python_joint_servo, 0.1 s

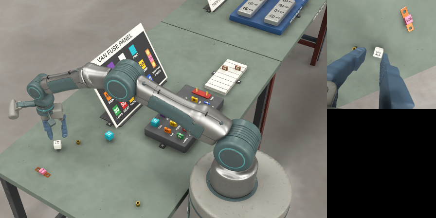R joints 9 66 52 0 62 57, 760 -118 86, -1 -1 -100, 92 40 -1, 38. Torso joints 240. Base. Camera 23 973 1346, 18 -72 -67, -97 -25 0
arm.servo_j([0.158, 1.143, 0.914, -0.007, 1.086, 1.000])
arm.gripper.move(0.038)
torso.move(0.240)
base.move(0.000, 0.000, 0.000)

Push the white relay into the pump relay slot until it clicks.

arm.servo_j([0.157, 1.185, 0.885, -0.003, 1.061, 1.002])
